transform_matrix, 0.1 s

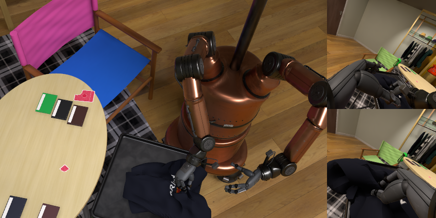R 608 -60 797, 36 22 -90, 76 -64 15, 1, tips 16 25 104, 18 40 105, 3 38 105, -11 38 102. L 555 88 926, -2 -98 -18, -100 1 3, 81, tips 13 10 103, 18 -89 104, 3 -89 105, -11 -90 102. Camera 1209 -97 2262, -54 -9 -84, -29 95 8
right matrix: 0.542 0.758 0.364 0.608 0.739 -0.636 0.224 -0.060 0.401 0.147 -0.904 0.797; gripper: 0.001; thumb: 0.016 0.025 0.104; index: 0.018 0.040 0.105; middle: 0.003 0.038 0.105; ring: -0.011 0.038 0.102
left matrix: 0.030 -0.999 -0.017 0.555 -0.178 0.011 -0.984 0.088 0.984 0.032 -0.177 0.926; gripper: 0.081; thumb: 0.013 0.010 0.103; index: 0.018 -0.089 0.104; middle: 0.003 -0.089 0.105; ring: -0.011 -0.090 0.102

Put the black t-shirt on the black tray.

right matrix: 0.549 0.753 0.363 0.606 0.734 -0.642 0.222 -0.084 0.400 0.144 -0.905 0.824; gripper: 0.000; thumb: 0.020 0.069 0.077; index: 0.013 0.014 0.087; middle: 0.006 0.026 0.096; ring: -0.011 0.039 0.102
left matrix: 0.030 -0.999 -0.017 0.555 -0.179 0.011 -0.984 0.087 0.983 0.033 -0.178 0.927
